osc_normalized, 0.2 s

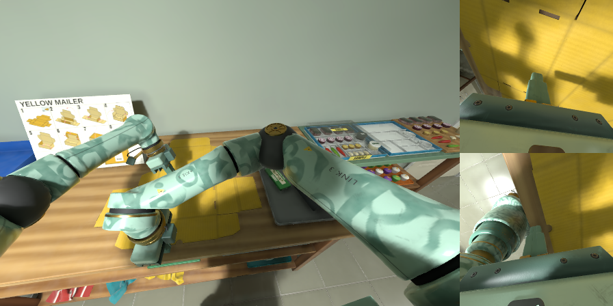R 339 121 50, 0 1 -100, 99 -16 0, 0. L 572 104 57, -27 -29 -92, 96 -9 -25, 0. Base. Head -13 42. Camera 174 -18 516, 72 -16 -68, -22 -98 0

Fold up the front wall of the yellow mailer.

[0.018, -0.016, -0.159, 0.000, 0.000, 0.000, 0.99, 0.000, -0.011, -0.154, 0.000, 0.001, 0.014, 0.99, 0.000, 0.000, 0.000, 0.000, 0.000]
